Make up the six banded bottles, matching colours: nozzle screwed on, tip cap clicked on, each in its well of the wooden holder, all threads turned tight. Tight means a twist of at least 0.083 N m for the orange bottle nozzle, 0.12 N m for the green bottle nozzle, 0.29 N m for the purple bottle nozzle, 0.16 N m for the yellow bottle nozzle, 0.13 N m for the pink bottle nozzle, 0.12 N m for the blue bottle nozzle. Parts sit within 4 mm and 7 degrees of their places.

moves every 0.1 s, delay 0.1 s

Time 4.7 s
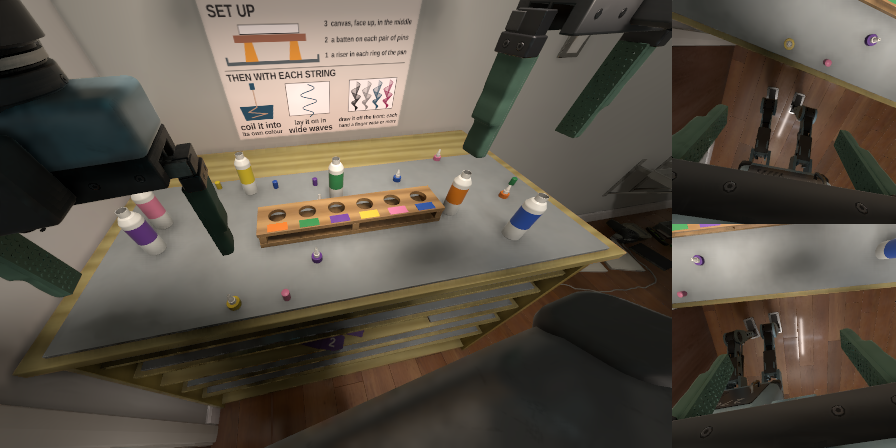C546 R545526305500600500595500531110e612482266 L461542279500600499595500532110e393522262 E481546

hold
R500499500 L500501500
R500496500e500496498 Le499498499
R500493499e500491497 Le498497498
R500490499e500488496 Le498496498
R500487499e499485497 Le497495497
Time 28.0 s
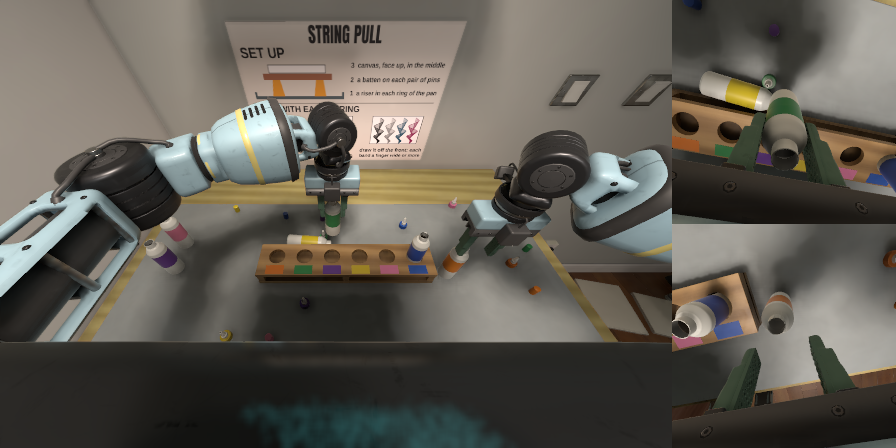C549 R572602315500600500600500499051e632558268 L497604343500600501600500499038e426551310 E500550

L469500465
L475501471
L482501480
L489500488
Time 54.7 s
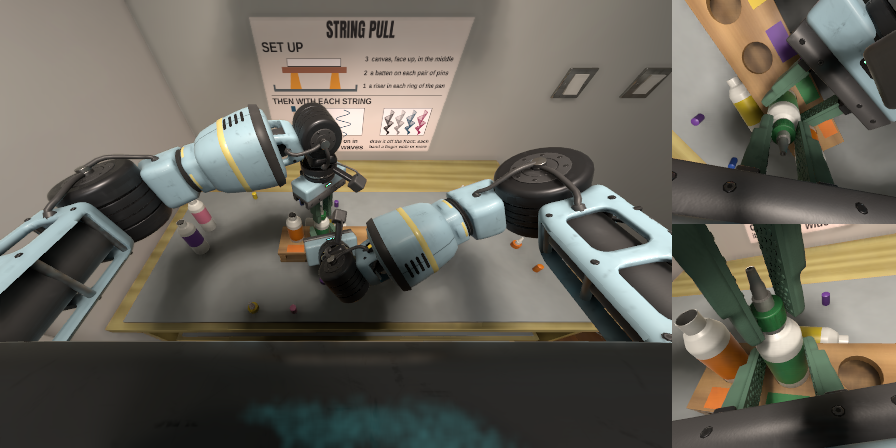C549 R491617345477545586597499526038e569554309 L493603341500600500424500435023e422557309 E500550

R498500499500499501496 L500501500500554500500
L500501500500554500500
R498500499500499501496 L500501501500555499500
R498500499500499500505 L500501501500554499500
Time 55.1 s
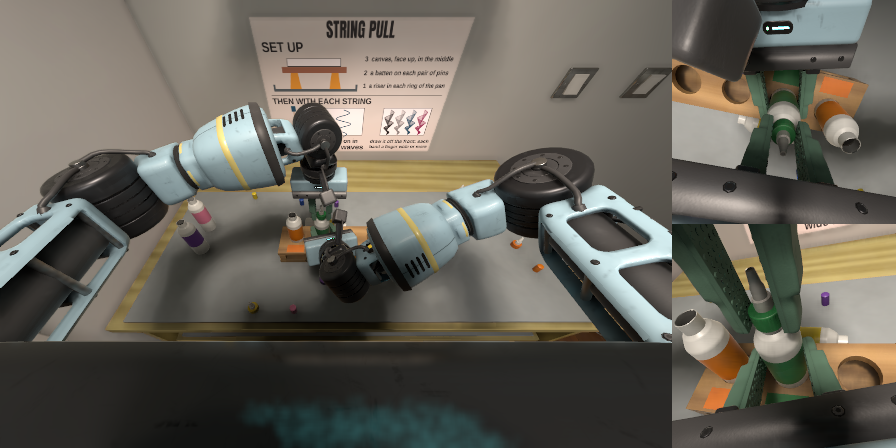C549 R491617345477545586597500526037e569554309 L492603341499600499401499510023e421555309 E500550

L500501501500554499500
L501501501500555499500
L501501501500554499500
L501501501500554499500
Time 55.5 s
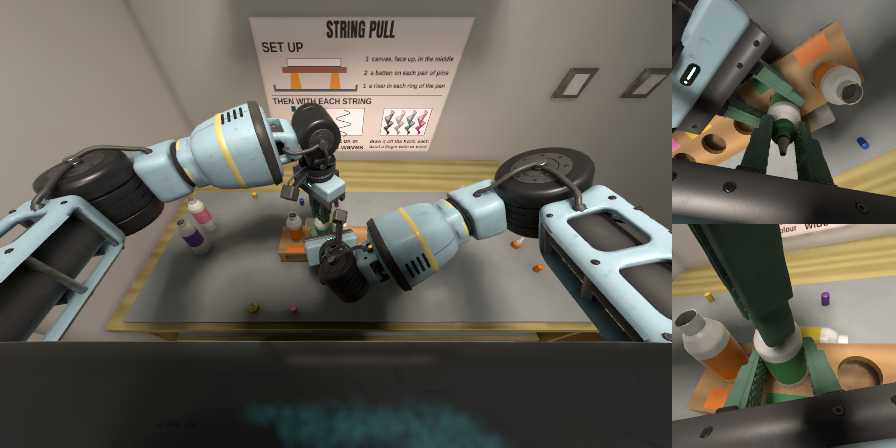C549 R491617345477545586597500526037e570554309 L492603341499600500438500579023e421553309 E500550

L501501501500554499500
L502501501500555499500
L502501501500555500500
L502501501500554500500
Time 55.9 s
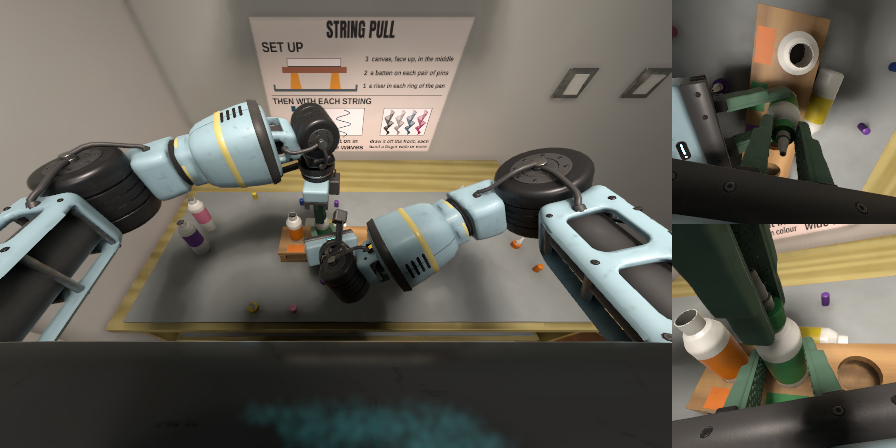C549 R491617345477545586597499526037e569554309 L492604342499600500515500599023e420552309 E500550

L502501501500554499500
L502501500500555499500
L503501500500554500500
R498500500 L503501500500554500500
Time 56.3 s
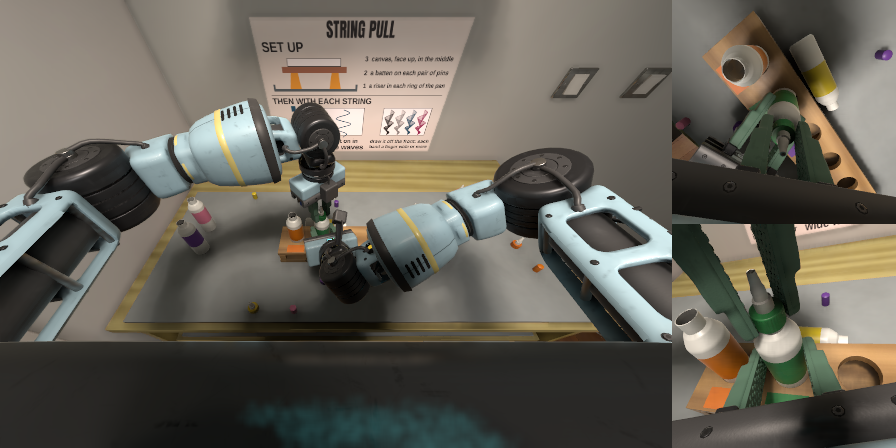C549 R491617345477545587597499526037e569554309 L492604342499600500582500558023e421551310 E500550

L503501500500554499500
L502501500500555499500
L502501499500555499500
R498500500499500501500 L502501499500554500500
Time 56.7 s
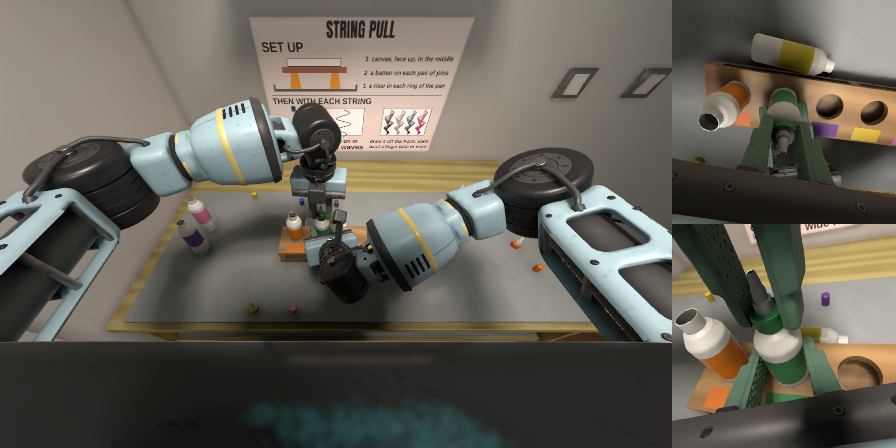C549 R491617345477545586597499526037e569554309 L492604342499600500598501481023e421550310 E500550

L502501499500554500500
L502501499499550500500
L501501499500533499500
L501501499500512499500
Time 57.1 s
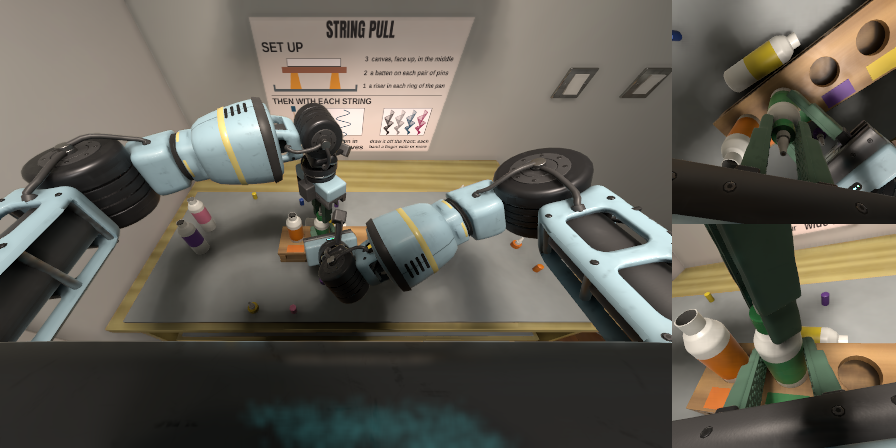C549 R491617345477545586597499526037e569554309 L493604342499600500559500419023e421549310 E500550

hold
hold
L500500500500500500500
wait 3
L500500500500500500510
L500500500500500500508
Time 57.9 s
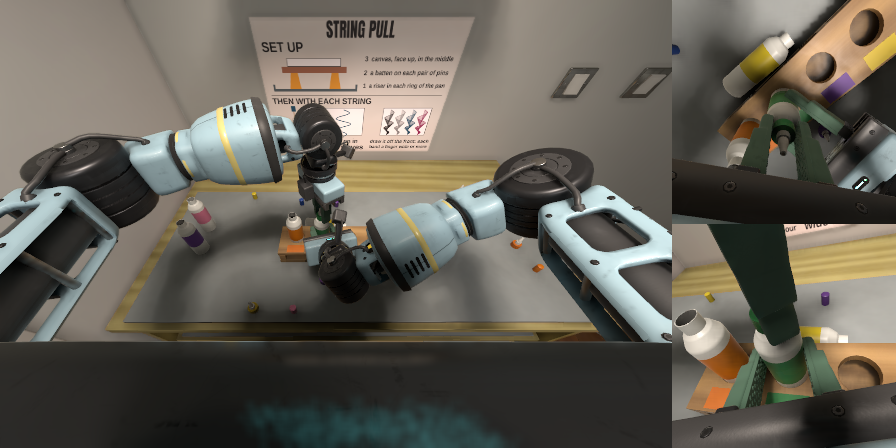C549 R491617345477545586597499526037e569554309 L493604342499600500555501416023e421549310 E500550

hold
hold
L499500500500491499500
L499500499500469499500
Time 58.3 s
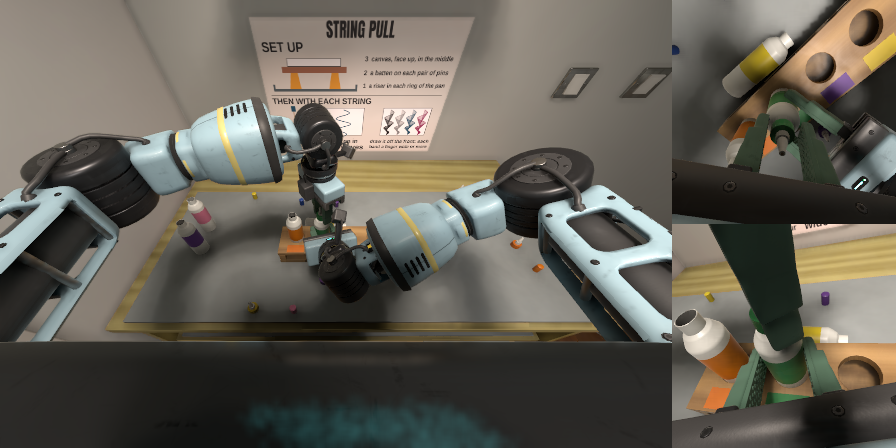C549 R491617345477545586597499526037e569554309 L493604342499600500555501416031e421549310 E500550

L499500499500452499500
L499500500500446500500
L499500500500445500500
L500500500500444499500
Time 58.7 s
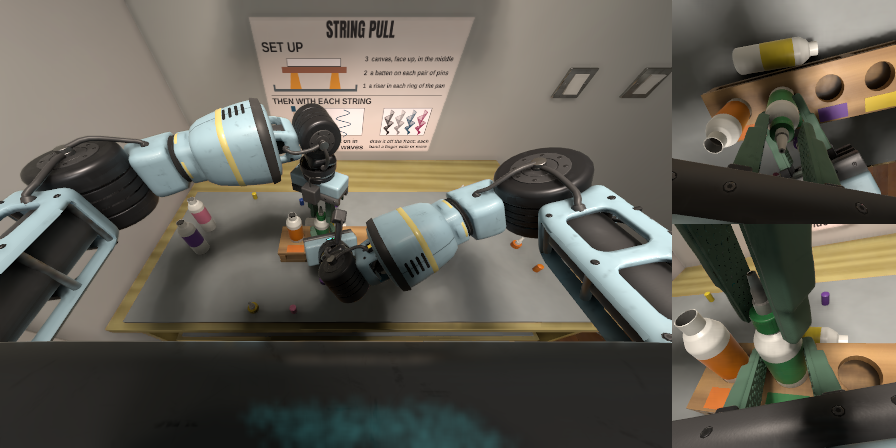C549 R491617345477545586597499526037e569554309 L492604342500600500593500463031e421550310 E500550

L499500500500443499500
L499500500500444500500
L500500500500445500500
L500500500500445499500
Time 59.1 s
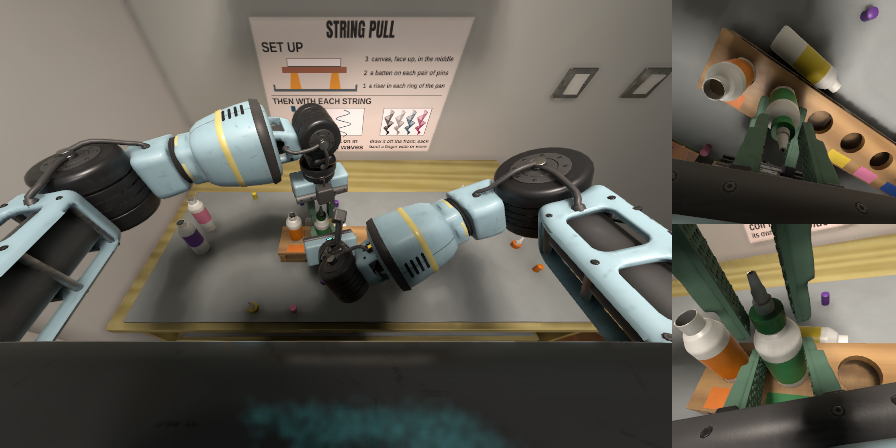C549 R491617345477545586597499526037e569554309 L492604342500600500590500544031e421551310 E500550

L500500500500444499500
L499500500500444500500
L500500500500445500500
L500500500501445500500
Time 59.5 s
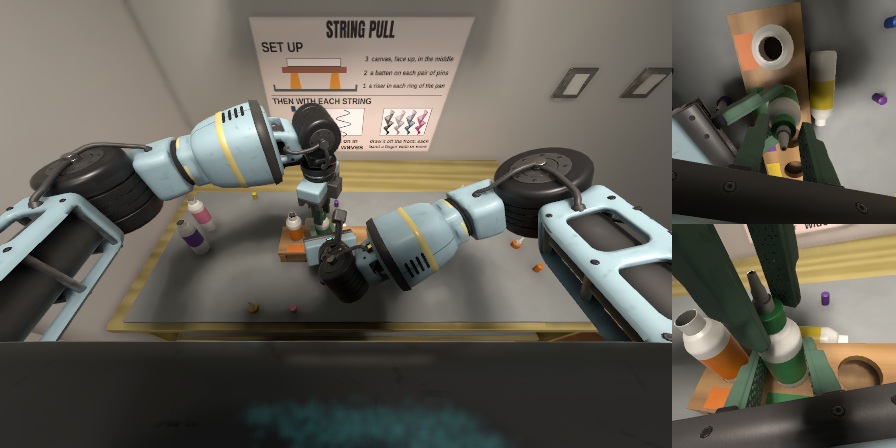C549 R491617345477545586597499526037e569554309 L492604342500600500528500596031e421552309 E500550

L500500500501445500500
L500500500500444499500
L500501500500444499500
L499501500500444500500
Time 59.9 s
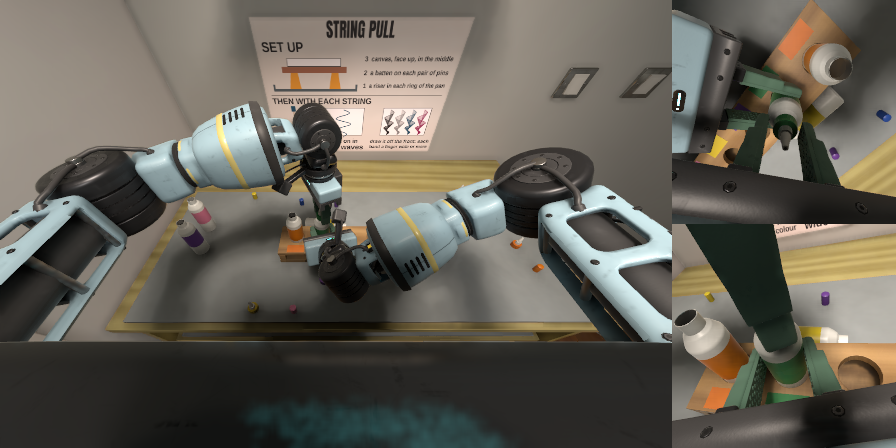C549 R491617345477545586597499526037e569554309 L493604342500600500448500585031e421554309 E500550

L499500500500445500500
L500500500500444499500
L500500500500444499500
L499500500500445500500
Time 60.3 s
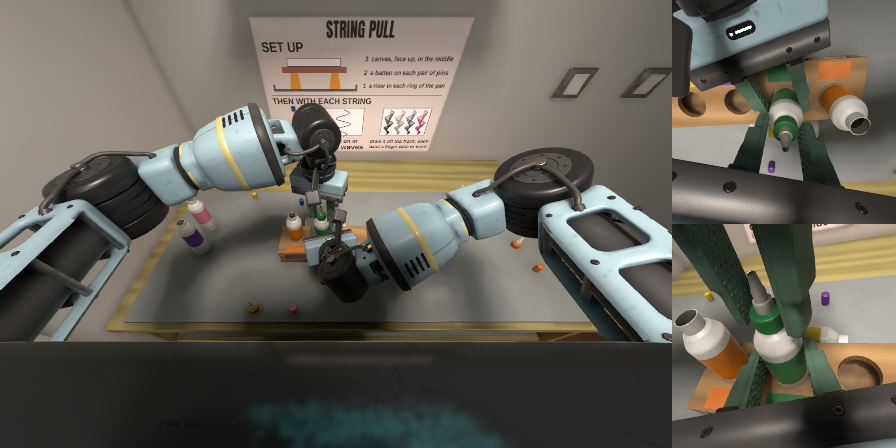C549 R491617345477545586597499526037e569554309 L492604342500600500402500519031e421556309 E500550

L500500500500453500495
L500500500500475500500
L500500500500492500495
hold
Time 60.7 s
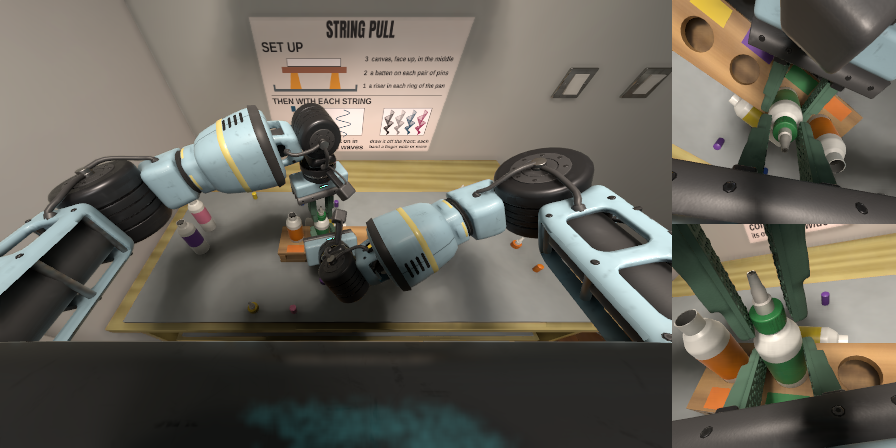C549 R491617345477545586597500526037e569554309 L492604342500600500410500457026e422557309 E500550

L501500500500500500495
hold
L501500500500509500500
L501501500500530500500
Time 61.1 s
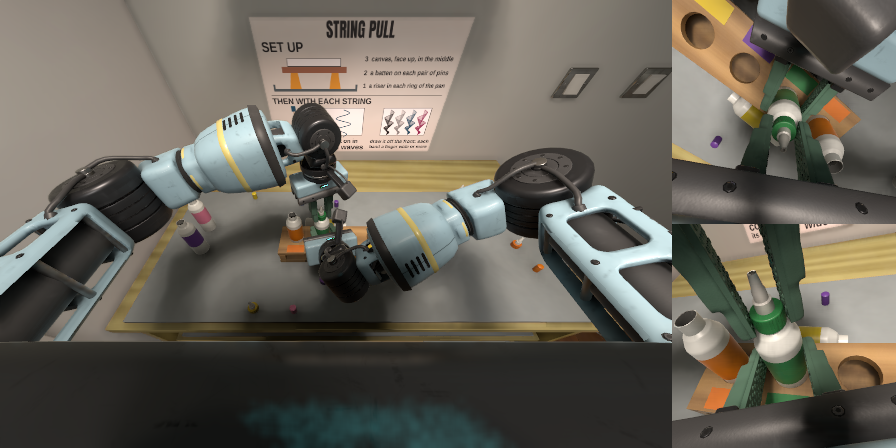C549 R491617345477545586597500526037e569554309 L492604342500600500410499456023e422557309 E500550

L501501500500547500500
L501501500500553500505
L501501500500554500500
L501501500500554499500
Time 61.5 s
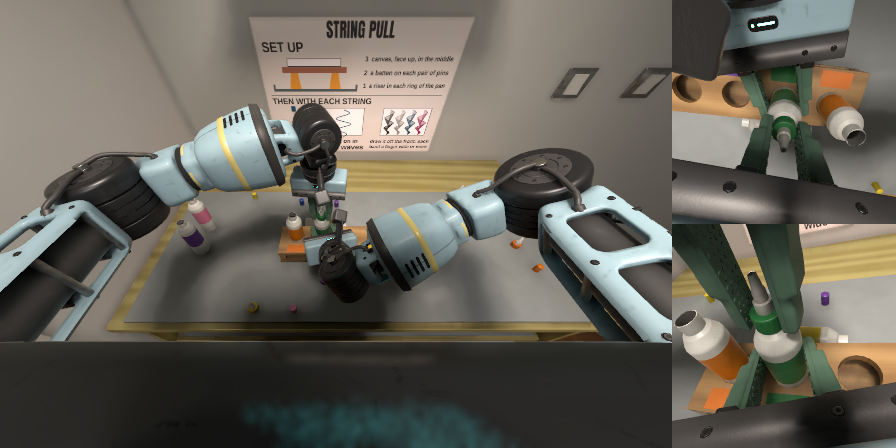C549 R491617345477545586597500526037e569554309 L492604342499600500402499521023e422556309 E500550

L501501500500554499500
L501501500500555500500
L501501500500554500500
L501501500500554500500
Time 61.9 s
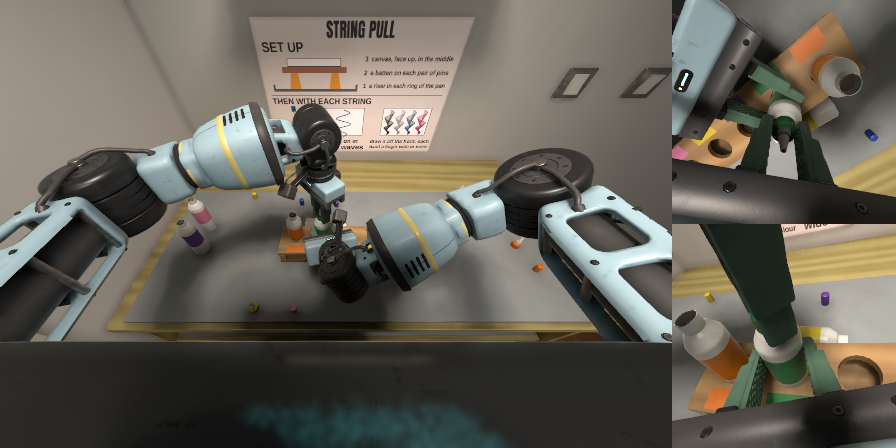C549 R491617345477545586597500525037e569554309 L492604342499600500446500584023e421554309 E500550

L501501500500555499500
L501501500500555499500
L501501500500555500500
L501501500500555500500
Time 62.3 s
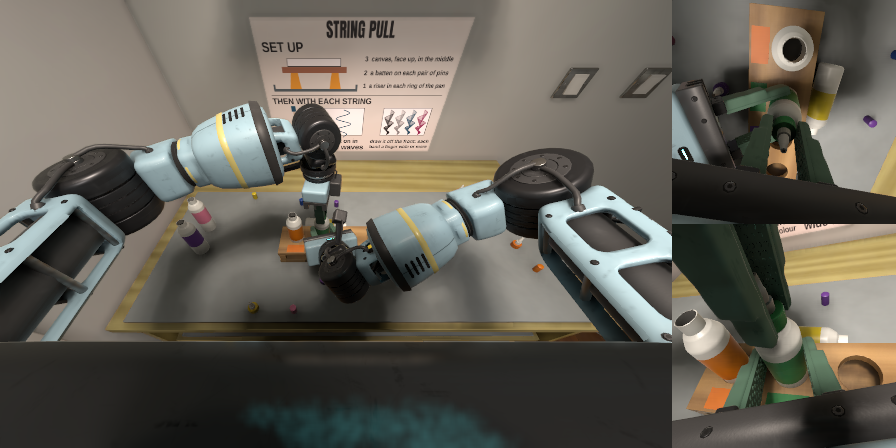C549 R491617345477545586597500526037e569554309 L492604342500600499523501597023e421553309 E500550

L501501500500554500500
L501501500501555499500
L501501500501554499500
L501501500500555499500
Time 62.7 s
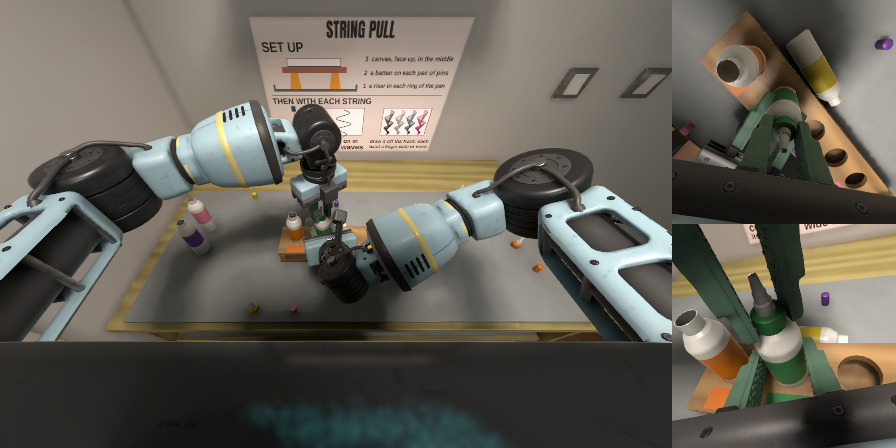C549 R491617345477545586597500526037e569554309 L492604342499600500586501551023e421552310 E500550

L501501500500555500500
L501501500500555500500
L501501500500555499500
L501501500500555499500
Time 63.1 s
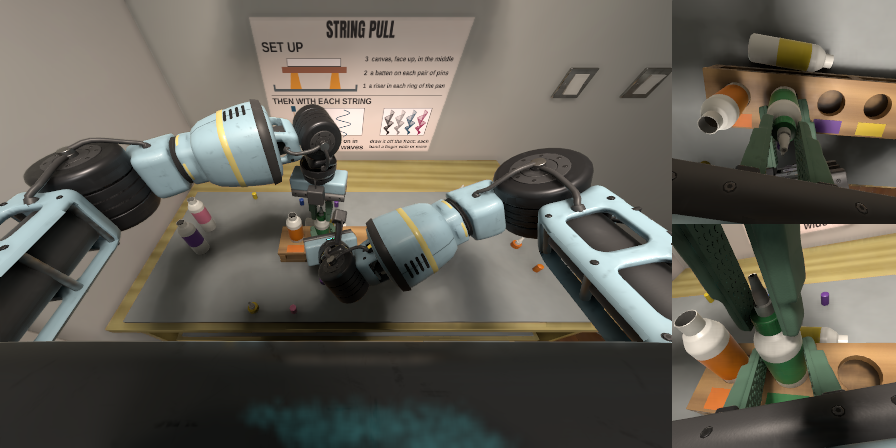C549 R491617345478545586597500525037e569554309 L492604342499600500597501475024e421551310 E500550

L501501501500547500500
L502501500500527500500
hold
L501501499
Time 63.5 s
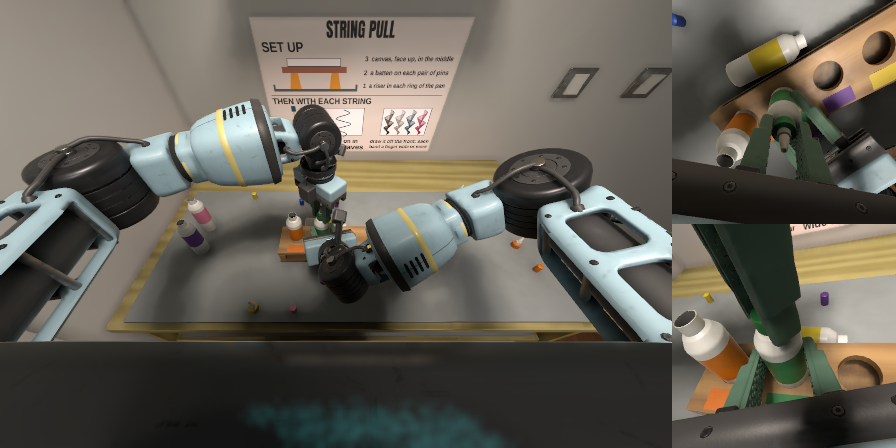C549 R491617345478545586597500525037e569554309 L492604342499600500572501430023e421550310 E500550

hold
R500500500500500500500 L500500500500500500500
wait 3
R500500500500500500513 L500500500500500500512
hold
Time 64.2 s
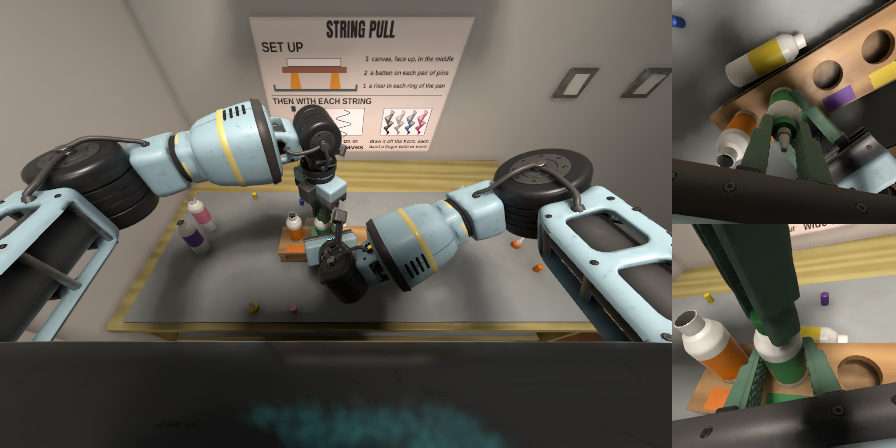C549 R491617345478545586597500525037e569554309 L492604342499600500571501430024e421550310 E500550

hold
hold
hold
hold
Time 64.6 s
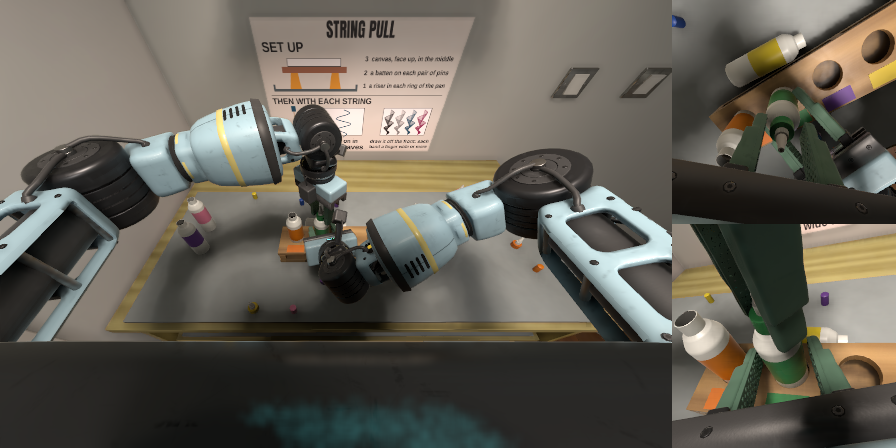C549 R491617345478545586597500525050e569554309 L492604342499600501571501430035e421550310 E500550

R500500499
R501498492500499500500
R503496484 L500499500
R507493474e504497500 L500492499
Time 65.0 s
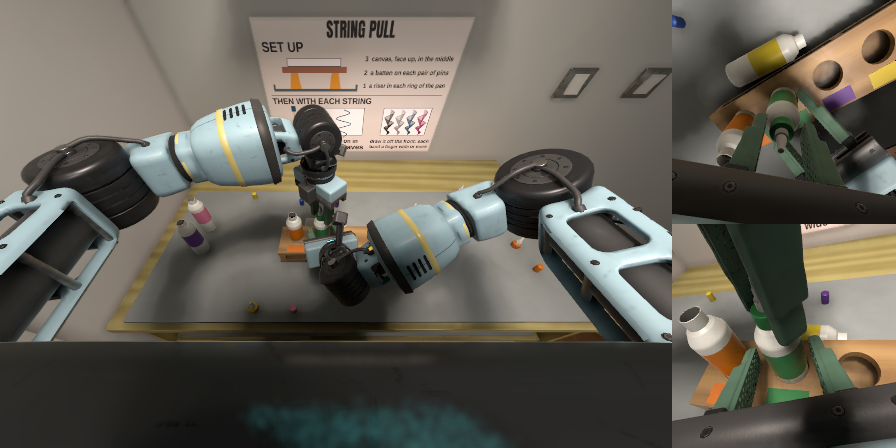C549 R491616343477545586597500526050e570554309 L492604342499600500571501430035e421550310 E500550

R510492469499500502500e507497500 L499485498502499500500
R512493474495501507500 L497479497508493501500
R514496484491503513496 L495478495513487502500
R517498497486505521500e543505490 L493478493518483502500
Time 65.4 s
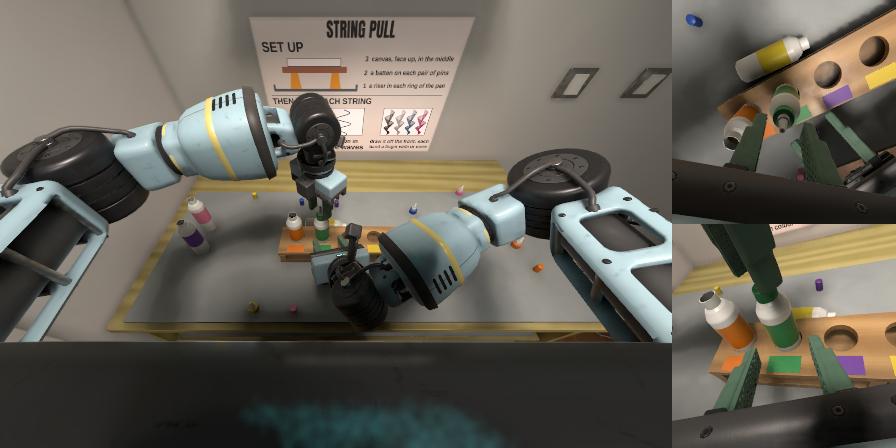C549 R496613331474548584597508525050e574554308 L491597341498600508576507436035e419547309 E500550

R519500507481506527496e553505485 L490482491521480502515
R519501512477508530496e555505480 L490489490523479501500
R519501514475510531500e552505477 L489497490525479499500
R518499516474511529496 L490506491525480497500
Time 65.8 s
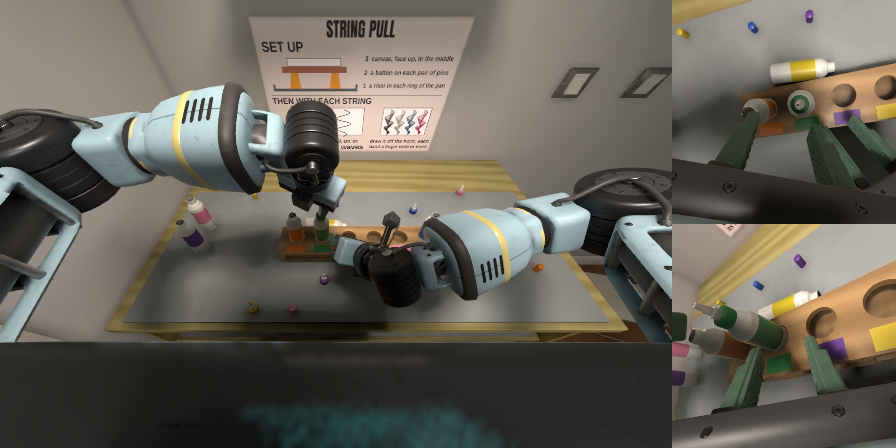C549 R503613334461558572586551505042e594556302 L487591337490592539591525466050e415540308 E500550

R516501516472511527500 L490516491524481495500
R513500518470512525496e524494485 L491521490524483493500e508503502
R510500520469512523500e514488492 L491522490524484493500e515492503
R504499520471512520496e504485499 L492522491522487493500e521490504
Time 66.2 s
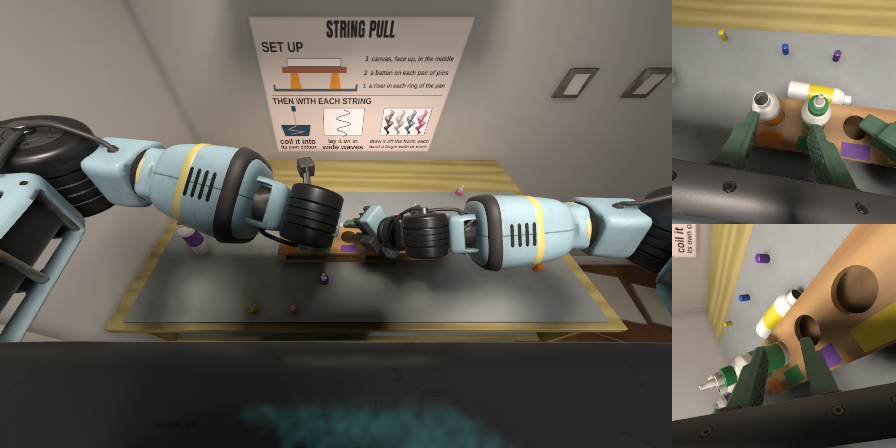C549 R510613341448566554557574464034e610556293 L483597333483573566597522501050e416542309 E500550

R500500518472512517500e495481506 L493523492519489492500e525495504
R495500516473511514496 L493521493516491493500e525500504
R492499516475511512500e488496509 L494518495513493494500e522505503
R490499514475511511496e489518505 L495516496511494495500e519509502
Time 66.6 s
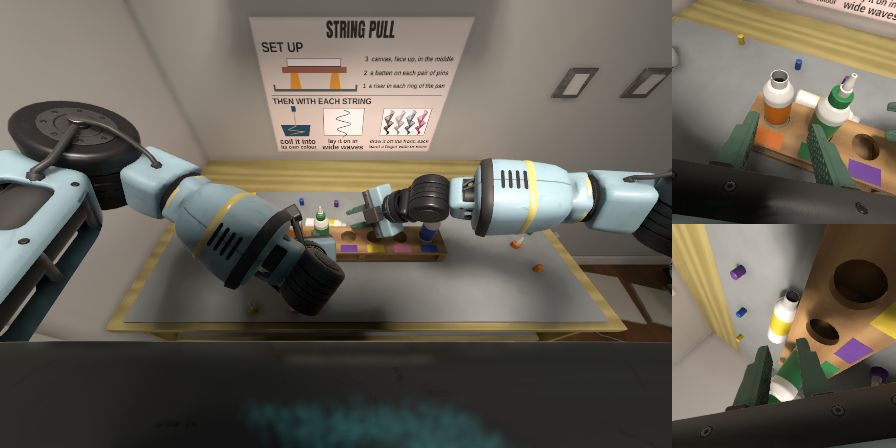C549 R510613350439570536529563428026e608549295 L480607330478555581598509520050e426540310 E500550

R486500513471512511500e485528506 L497513496509496496500e516509501
R483499513467513511496 L498510497507497497500e514506501
R482499511468513509500 L498506498504498498500e508503501
R483498509472511507496
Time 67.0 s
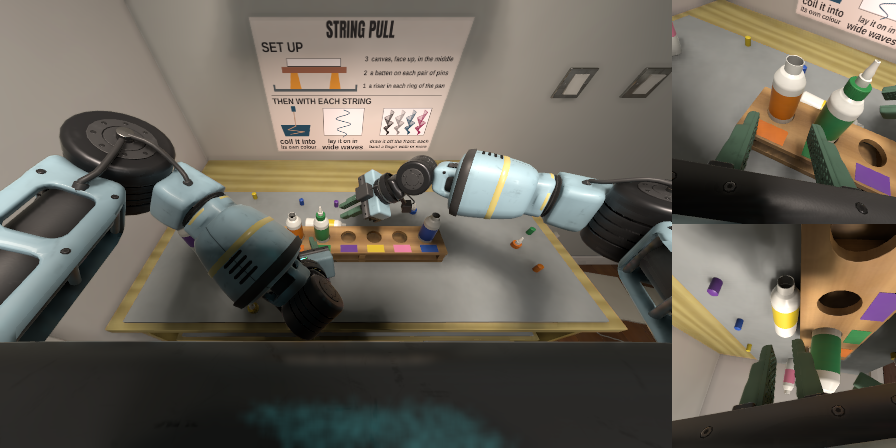C549 R504613356432572517504527404018e601557298 L478612328476546586596500526050e433543311 E500550

R487498506480508504500
R492500503487505502496
R496500502494503501500
R499500500498501500497
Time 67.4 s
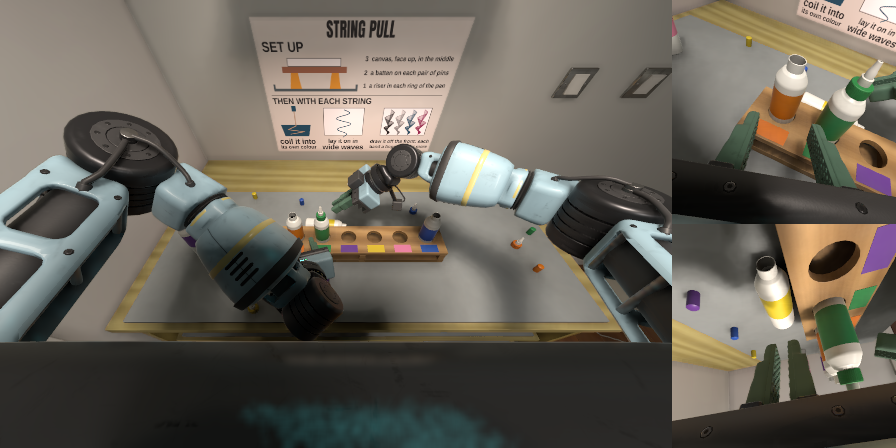C549 R499612358429571506493500400010e593560302 L478612328476545586596500527050e433543311 E500550

R500500500
R500500500500500500497
hold
R496504500500501500500
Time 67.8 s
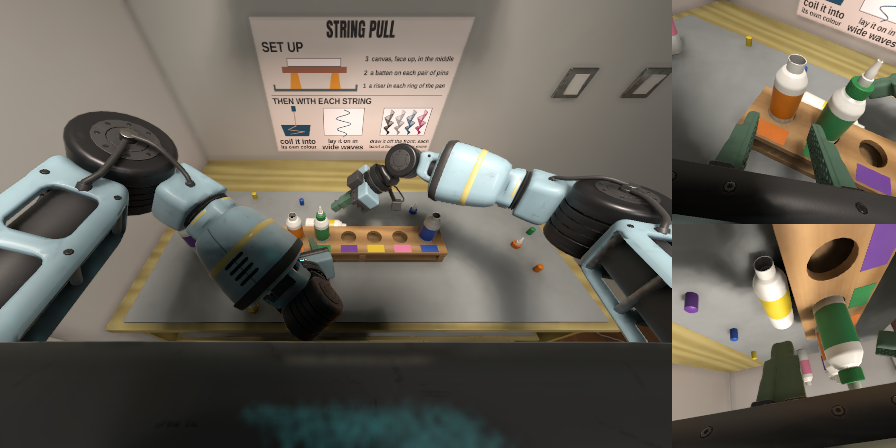C549 R499612358430571505492500400000e592560302 L478612328476546586596500527050e433543311 E500550

R491509499
R486515498500501500500
R482519497
R482519497
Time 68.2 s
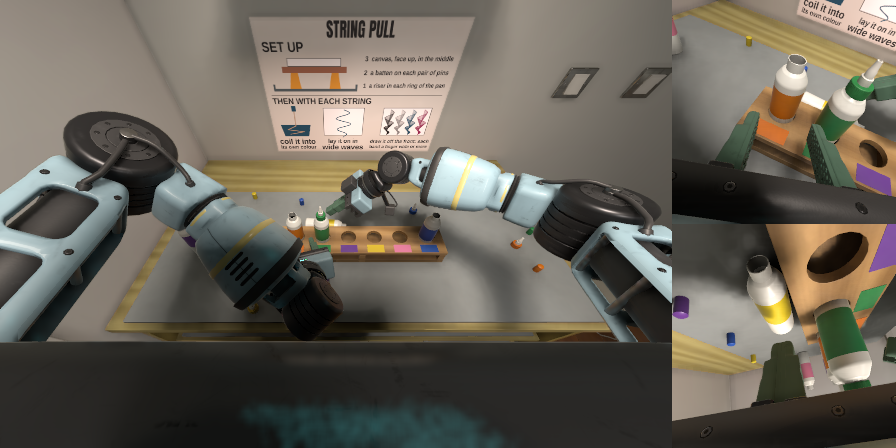C549 R494617358430571506491500400000e589562303 L478612328476546586596500527050e433543311 E500550

R486516498
R491512499
R496509499
R499505500
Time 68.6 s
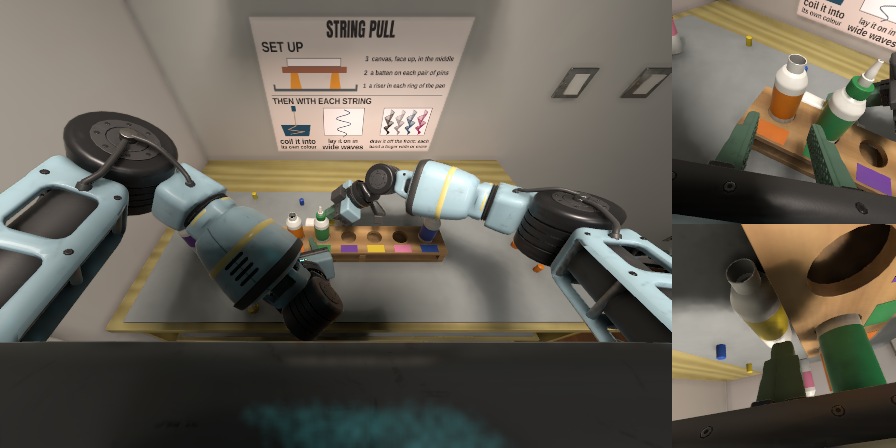C549 R489623357430571506491500400000e584566304 L478612328476546586596500527050e433543311 E500550

R500503500
hold
hold
R500501500
R500502500
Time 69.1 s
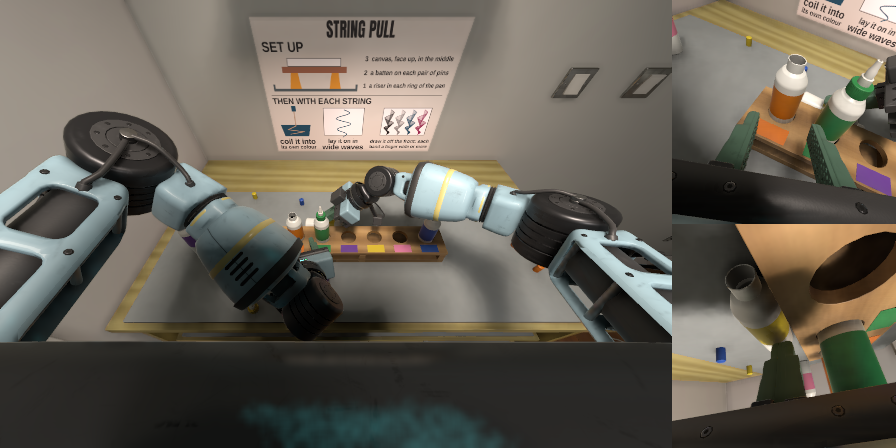C549 R489625357430571506491500400000e583567304 L478612328476546586596500527050e433543311 E500550

R500502500
R500502500
R500503501
R500503504
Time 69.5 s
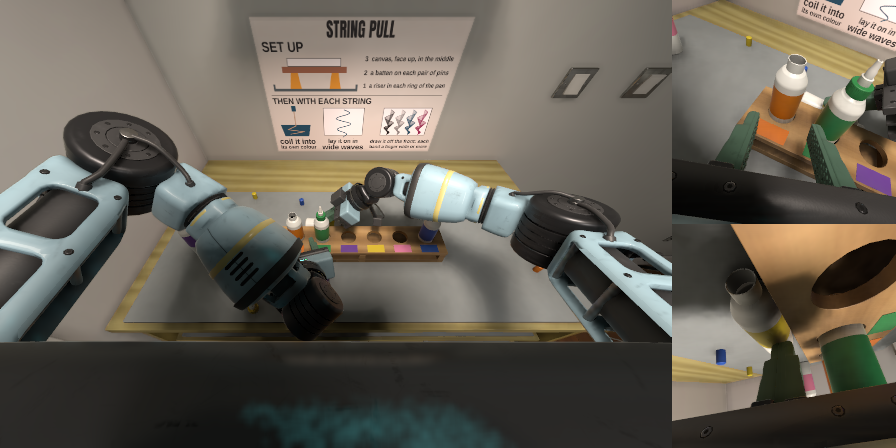C549 R489625357430571506491500400000e583568303 L478612328476546586596500527050e433543311 E500550

R500503508
R501503512
R502503514
R502503515
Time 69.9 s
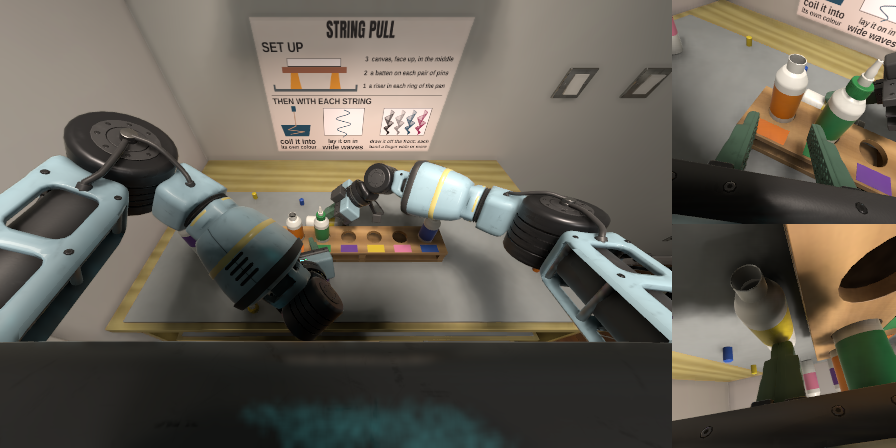C549 R489625361429570507491500400000e581569304 L478612328476546586596500527050e433543311 E500550

R502503515
R502503515
R501503513
R501502509
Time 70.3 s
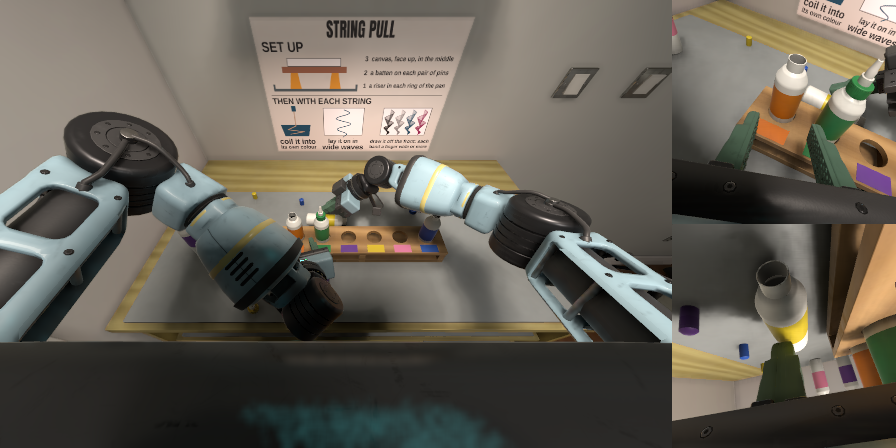C549 R490625367429571506491500400000e576570305 L478612328476546586596500527050e433543311 E500550

R500502506
R500501503
hold
hold
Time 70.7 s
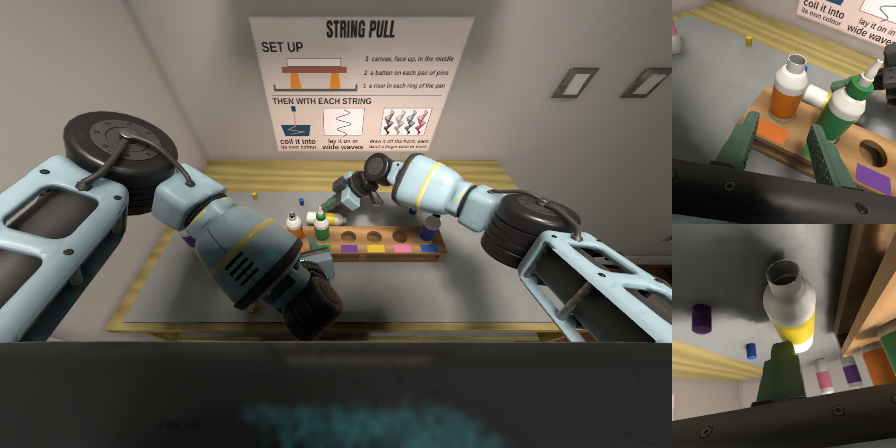C549 R490626369430571506491500400000e573570305 L478612328476546586596500527050e433543311 E500550

R500497500
R501494499500500500540
R504492497501500500540
R508494494501500500540
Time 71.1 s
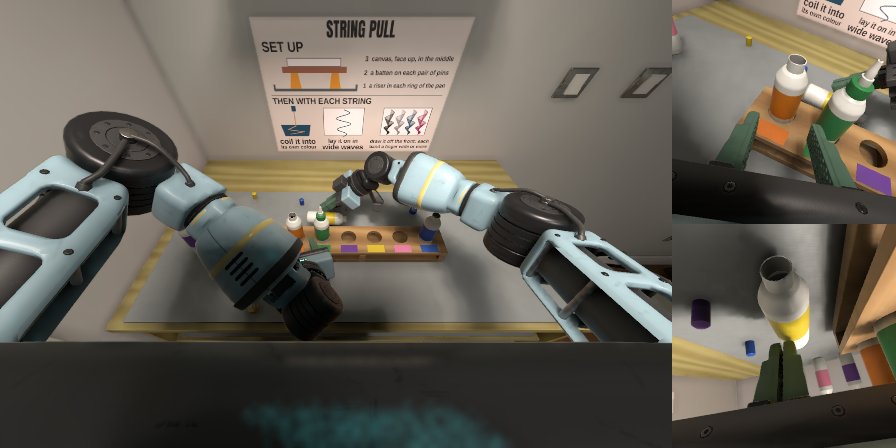C549 R490624369430571506491500400009e574569305 L478612328476546586596500527050e433543311 E500550

R510496491500500500534
R510497491
R507498493
R504499496
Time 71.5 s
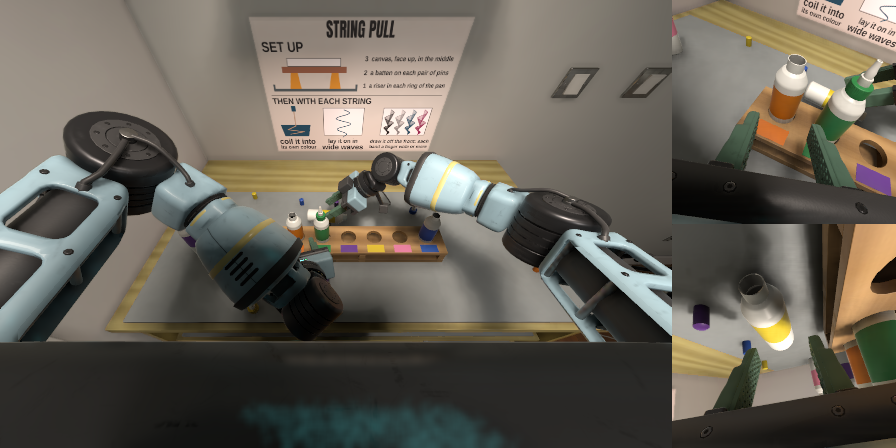C549 R494622366430571507491500400050e581568304 L478612328476546586596500527050e433543311 E500550

hold
hold
hold
R498502503
R497504507
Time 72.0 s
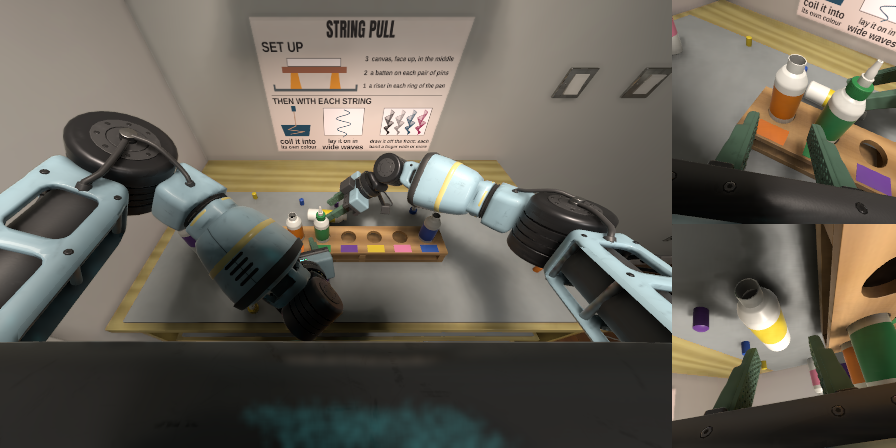C549 R495622365430571507491500400050e583568304 L478612328476546586596500527050e433543311 E500550

R496508508
R496511507
R498515504
R500517501
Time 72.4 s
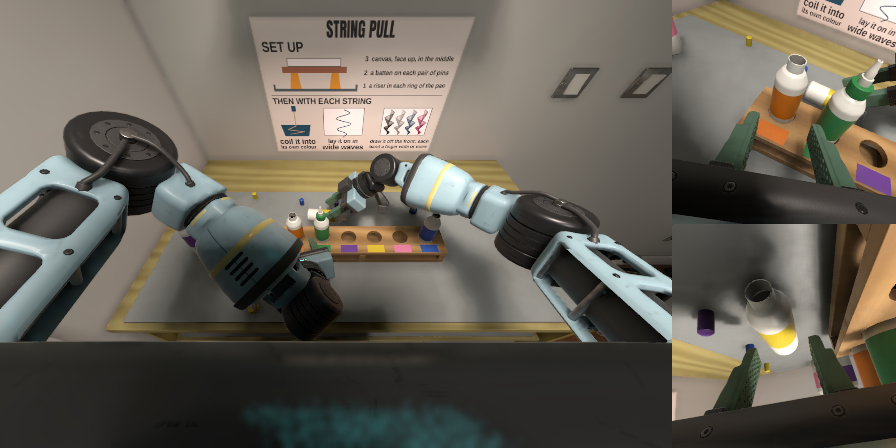C549 R494625368430571507491500400050e578570304 L478612328476546586596500527050e433543311 E500550

R500517500
R500514500
R500508500
R500504500500500500495
